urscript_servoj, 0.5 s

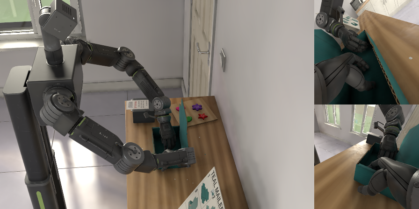R joints 52 20 -78 52 113 -74 -69, 446 -66 24, -45 4 -89, -4 100 7, 37, tips 12 14 105, 17 64 105, 4 63 105, -11 64 103, -23 66 92. L joints 57 36 -94 83 91 -33 -42, 467 72 15, -1 -1 -100, -21 98 0, 40, tips 13 -14 105, 18 -66 106, 4 -66 105, -11 -66 102, -23 -68 92. Torso joints 893. Base. Camera 363 -1424 1397, 4 80 -60, 100 -6 -2
servoj([0.9116, 0.3541, -1.3639, 0.8996, 1.9768, -1.2866, -1.2064]) # right
rq_move(139) # right
set_thumb([0.012, 0.014, 0.105]) # right
set_index([0.017, 0.064, 0.105]) # right
set_middle([0.004, 0.063, 0.105]) # right
set_ring([-0.011, 0.064, 0.103]) # right
set_little([-0.023, 0.066, 0.092]) # right
servoj([0.9893, 0.6237, -1.6361, 1.4551, 1.5851, -0.5783, -0.7261]) # left
rq_move(130) # left
set_thumb([0.013, -0.014, 0.105]) # left
set_index([0.018, -0.066, 0.106]) # left
set_middle([0.004, -0.066, 0.105]) # left
set_ring([-0.011, -0.066, 0.102]) # left
set_little([-0.023, -0.068, 0.092]) # left
set_torso([0.893])
set_base([0.000, 0.000, 0.0000])

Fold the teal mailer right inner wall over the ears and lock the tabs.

servoj([0.9034, 0.5154, -1.3480, 1.2190, 1.9034, -1.1229, -1.0931]) # right
set_index([0.017, 0.063, 0.105]) # right
set_ring([-0.011, 0.063, 0.102]) # right
servoj([0.9713, 0.6109, -1.6371, 1.4222, 1.5994, -0.5761, -0.7561]) # left
rq_move(140) # left
set_thumb([0.012, -0.016, 0.105]) # left
set_middle([0.003, -0.064, 0.106]) # left
set_ring([-0.011, -0.066, 0.103]) # left
set_little([-0.023, -0.069, 0.092]) # left
set_torso([0.892])
set_base([0.000, 0.000, -0.0003])
